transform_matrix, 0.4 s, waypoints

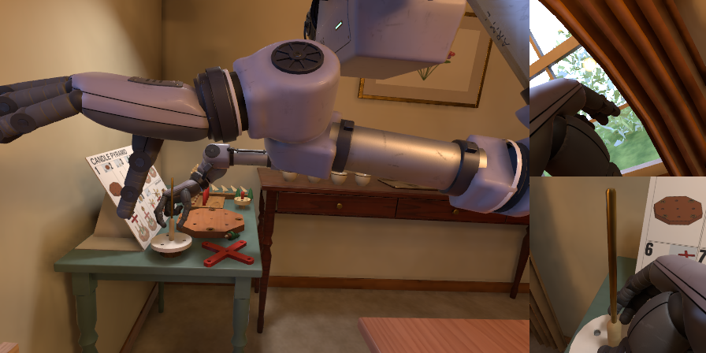R 432 -192 92, -2 56 -83, 100 3 0, 32, tips 15 24 124, 23 71 126, 5 71 125, -11 40 66, -27 37 59. L 388 333 342, 61 -1 -79, -77 -26 -58, 96, tips 15 12 123, 26 -105 124, 5 -106 125, -16 -106 122, -40 -102 103. Base. Camera 225 601 406, -6 -98 -20, -100 4 7
right matrix: -0.022 1.000 -0.018 0.432 0.825 0.029 0.565 -0.192 0.565 -0.003 -0.825 0.092; gripper: 0.032; thumb: 0.015 0.024 0.124; index: 0.023 0.071 0.126; middle: 0.005 0.071 0.125; ring: -0.011 0.040 0.066; little: -0.027 0.037 0.059
left matrix: 0.200 -0.768 0.608 0.388 -0.965 -0.261 -0.012 0.333 0.168 -0.585 -0.794 0.342; gripper: 0.096; thumb: 0.015 0.012 0.123; index: 0.026 -0.105 0.124; middle: 0.005 -0.106 0.125; ring: -0.016 -0.106 0.122; little: -0.040 -0.102 0.103
base: 0.000 0.000 0.000

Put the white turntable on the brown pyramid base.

right matrix: -0.022 1.000 -0.018 0.432 0.825 0.028 0.564 -0.192 0.564 -0.003 -0.826 0.092; gripper: 0.021; thumb: 0.015 0.029 0.124; index: 0.022 0.065 0.126; middle: 0.005 0.065 0.125; ring: -0.011 0.040 0.067
left matrix: 0.199 -0.768 0.608 0.388 -0.966 -0.260 -0.012 0.333 0.168 -0.585 -0.794 0.342
